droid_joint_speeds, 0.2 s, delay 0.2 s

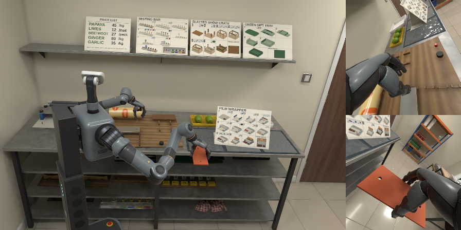R joints 33 52 -29 109 28 -93 68, 622 -295 152, 1 0 -100, 87 -50 0, 84, tips 16 -4 124, 28 97 125, 6 97 125, -17 97 121. L joints 3 62 2 138 49 -87 41, 486 299 195, -1 0 -100, -100 1 1, 38, tips 16 -20 123, 26 -74 125, 6 -74 125, -13 -40 67. Torso joints 675. Base. Camera -351 -1423 1131, 50 75 -43, 85 -53 6

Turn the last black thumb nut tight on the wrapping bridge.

[0.00, 0.00, 0.00, 0.00, 0.00, 0.00, 0.00, 0.28, 0.000, 0.000, 0.000, 0.000, 0.000, 0.000, 0.000, 0.000, 0.000, 0.000, 0.000, 0.000, 0.00, 0.00, -0.01, 0.01, -0.03, -0.02, 0.04, 0.61, 0.000, 0.000, 0.000, 0.000, 0.000, 0.000, 0.000, 0.000, 0.000, 0.000, 0.000, 0.000, 0.000, 0.000, 0.000, 0.58]
